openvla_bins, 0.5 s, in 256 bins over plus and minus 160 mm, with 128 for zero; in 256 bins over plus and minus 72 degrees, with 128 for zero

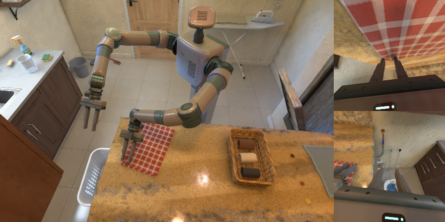R -432 93 1040, -21 97 12, -95 -23 20, 42. L -232 276 1061, -24 97 -1, 95 24 -20, 32. Camera 1013, -1 -64 -77

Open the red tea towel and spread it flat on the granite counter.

128 128 128 128 128 128 84 136 130 127 127 129 128 25
